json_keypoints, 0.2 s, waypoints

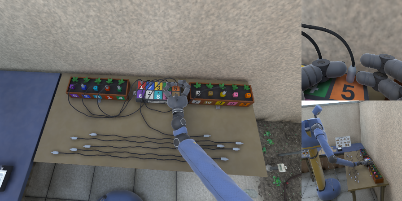R 922 -408 76, 100 1 -8, 2 -99 14, 17, tips 0 -19 156, 15 22 160, -15 18 159. Base. Camera 423 -278 927, 40 2 -91, 2 -100 -1
{"arm": {"points": [802.9, -408.2, 86.0, 922.1, -389.3, 73.5, 922.8, -425.9, 78.6], "thumb": [0.0, -19.4, 156.3], "index": [15.2, 22.1, 159.8], "middle": [-15.2, 17.9, 159.2]}, "base": [0.0, 0.0, 0.000]}

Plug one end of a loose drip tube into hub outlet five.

{"arm": {"points": [802.7, -408.3, 89.1, 922.1, -384.2, 76.4, 922.7, -432.0, 83.0], "thumb": [0.0, -27.3, 159.5], "index": [15.2, 21.8, 160.6], "middle": [-15.2, 24.0, 160.3]}, "base": [-0.1, 0.0, 0.000]}
